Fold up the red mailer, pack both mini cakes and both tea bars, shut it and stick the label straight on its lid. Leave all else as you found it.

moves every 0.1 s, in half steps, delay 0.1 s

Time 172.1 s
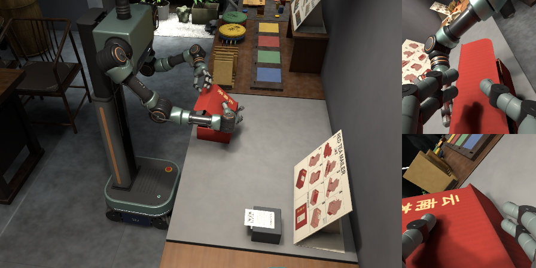C542 R541787619517537591565566461081t500450646i512548647m488548647e453754578 L503761631512536408428567516025t500522645i512479647m488479647e424769701

R496498500501504506500t500501500 L511522500502506490500
L508522499503510481500
R498498501500502500500 L503520497503516463500
L502520495506522445500
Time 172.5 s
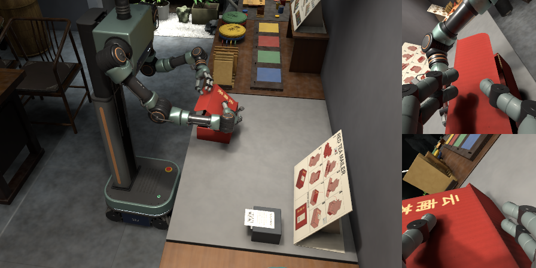C542 R541787619518537591562568460080t500451646i512548647m488548647e452755578 L505765631511536407436574521025t500522645i512479647m488479647e425769701

R496498500499500498500 L501522493507526433500
R496500502500498496500 L501524493507526433500
R496500502499498494500 L502528495507524433500
R496502502499498492500t500499499 L502530495506524436500t500502501
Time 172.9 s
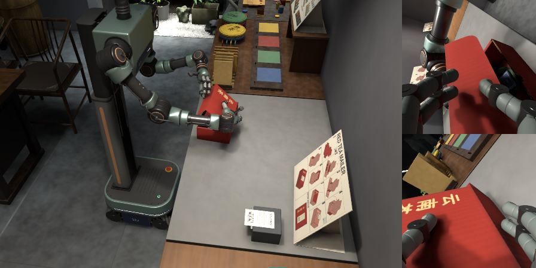C542 R541787619518537591563567460080t500451646i512548647m488548647e452755578 L506770630510536407479592533024t500521645i512479647m488479647e424769699

R495502502498496490500 L500532496507524438500
R493504503497494488500 L498532496506522440500t500503501
R493504503496494486500 L495532498504518450500
R493506503495494485500 L493532499505516456500t500504501
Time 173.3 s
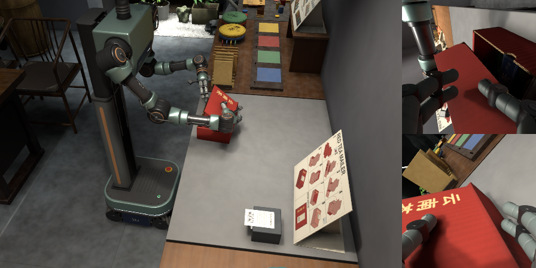C542 R540788620518537591568562461080t500451645i512548647m488548647e451756578 L506777629511536407525589537023t500520645i512479647m488479647e422769698

R493508503497494484500 L493526499505512467500
R493508503498494486500 L491520500504510474500t500505501
R492510501497494488500 L487512501502506484500
R492510501497494488500t500498501 L484504503500504491500t500504501
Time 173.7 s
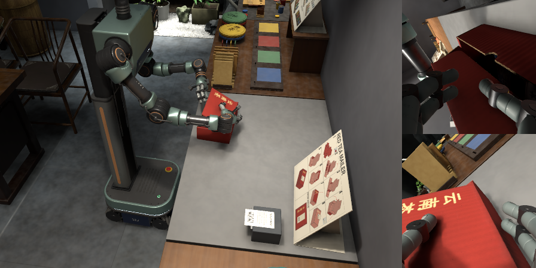C542 R539789620519537591576554463080t500451645i512548647m488548647e450756579 L504782629511536407547580537025t500522645i512479647m488479647e420768698

R492510501495494489500 L476496506
R492510501496496491500 L468490508
R493508503496494486500 L468486512t500500501
R493510503496492480500 L473480519t500499500
